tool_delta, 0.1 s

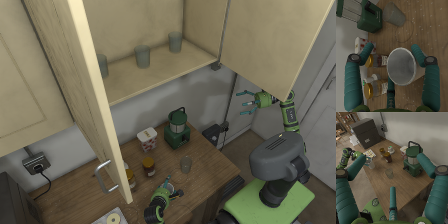R 361 749 836, -97 21 -8, -15 -31 94, 102. L -4 1020 540, 25 51 82, 75 43 -50, 82. Camera 1166, 0 69 72, 100 0 0

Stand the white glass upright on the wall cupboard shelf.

R526509493500500500501 L522487485500500500479
